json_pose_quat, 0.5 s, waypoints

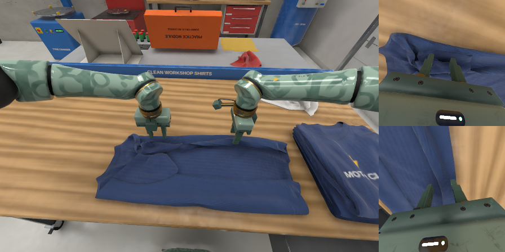R 515 -150 881, -2 0 -100, 100 1 -2, 43. L 508 142 877, 1 0 -100, 3 -100 0, 40. Base. Head 3 49. Camera 160 4 1332, 66 3 -75, 5 -100 0
{"right": {"position": [0.515, -0.150, 0.881], "rotation": [0.008, -0.705, -0.709, 0.009], "gripper": 0.043}, "left": {"position": [0.508, 0.142, 0.877], "rotation": [0.001, -1.000, -0.015, -0.005], "gripper": 0.040}, "base": [0.000, 0.000, 0.000], "head": [0.049, 0.850]}

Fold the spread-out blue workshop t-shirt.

{"right": {"position": [0.515, -0.146, 0.879], "rotation": [0.004, -0.705, -0.709, 0.010]}, "left": {"position": [0.507, 0.141, 0.874], "rotation": [0.002, -0.999, -0.046, -0.005]}}
